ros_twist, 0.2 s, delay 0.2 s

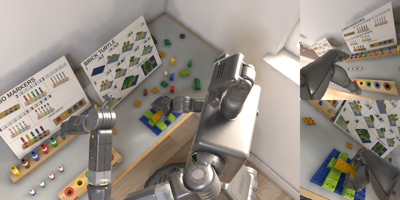R 256 -209 35, 1 0 -100, 89 -45 0, 16, tips 17 24 108, 17 65 109, 6 45 63, -10 43 56, -22 42 51. L 469 137 335, 0 0 -100, -100 0 0, 96, tips 15 12 123, 21 -106 124, 4 -106 125, -13 -107 122, -28 -104 102. Base. Camera 92 596 1455, 14 -51 -85, -95 -32 4

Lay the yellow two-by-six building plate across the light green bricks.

right_twist: {linear: {x: 0.000, y: 0.005, z: -0.008}, angular: {x: 0.22, y: -0.08, z: 0.00}}
right_gripper: {position: 0.001}
right_thumb: {thumb_x: 0.000, thumb_y: 0.000, thumb_z: 0.000}
right_index: {index_x: 0.000, index_y: 0.000, index_z: 0.000}
right_middle: {middle_x: 0.000, middle_y: 0.000, middle_z: 0.000}
right_ring: {ring_x: 0.000, ring_y: 0.000, ring_z: 0.000}
right_little: {little_x: 0.000, little_y: 0.000, little_z: 0.000}
left_twist: {linear: {x: 0.000, y: 0.000, z: 0.000}, angular: {x: 0.00, y: 0.00, z: 0.00}}
left_gripper: {position: 0.096}
left_thumb: {thumb_x: 0.000, thumb_y: 0.000, thumb_z: 0.000}
left_index: {index_x: 0.000, index_y: 0.000, index_z: 0.000}
left_middle: {middle_x: 0.000, middle_y: 0.000, middle_z: 0.000}
left_ring: {ring_x: 0.000, ring_y: 0.000, ring_z: 0.000}
left_little: {little_x: 0.000, little_y: 0.000, little_z: 0.000}
cmd_vel: {linear: {x: 0.000, y: 0.000}, angular: {z: 0.00}}
